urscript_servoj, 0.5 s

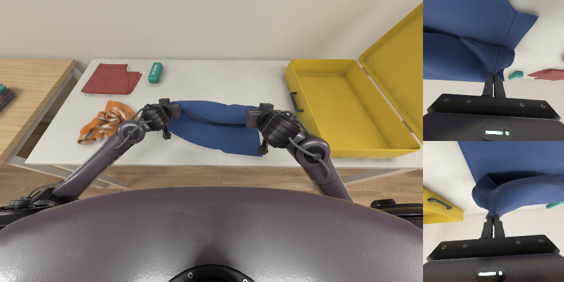R joints -5 34 -15 144 -23 -80 60, 460 -165 188, 79 -1 -61, 1 100 0, 4. L joints 11 43 -31 121 -14 -64 64, 554 178 113, 79 0 -61, 0 100 0, 3. Torso joints 690. Base. Head 0 62. Camera 118 0 602, 47 0 -88, 0 -100 0
servoj([-0.0853, 0.5936, -0.2640, 2.5070, -0.3973, -1.3967, 1.0420]) # right
rq_move(247) # right
servoj([0.1934, 0.7565, -0.5420, 2.1148, -0.2393, -1.1121, 1.1109]) # left
rq_move(249) # left
set_torso([0.690])
set_base([0.000, 0.000, 0.0000])
set_head([-0.0005, 1.0815])

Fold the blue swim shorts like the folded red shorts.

servoj([0.2447, 0.9496, -0.5803, 2.5104, -0.9468, -1.3282, 1.9890]) # right
rq_move(255) # right
servoj([0.1895, 0.8437, -0.6718, 2.1276, -0.0599, -1.0748, 1.0770]) # left
rq_move(253) # left
set_torso([0.692])
